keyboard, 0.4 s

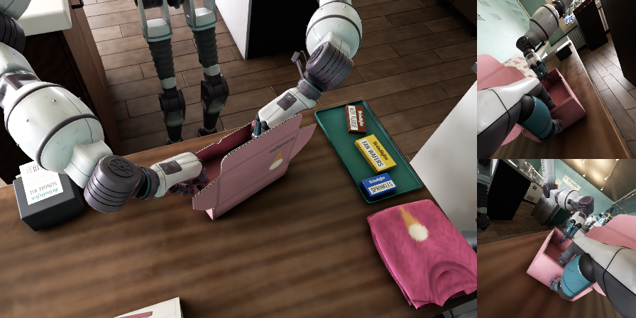R -74 794 430, 25 97 7, 79 -24 56, 0, tips 25 47 152, 30 70 155, 9 57 78. L 112 786 567, -9 98 -15, 80 17 57, 0, tips 23 -47 151, 24 -75 154, 9 -56 79. Base. Camera 835, 4 84 55, 100 -4 0

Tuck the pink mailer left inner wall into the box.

L> r3 w1 k7 j10
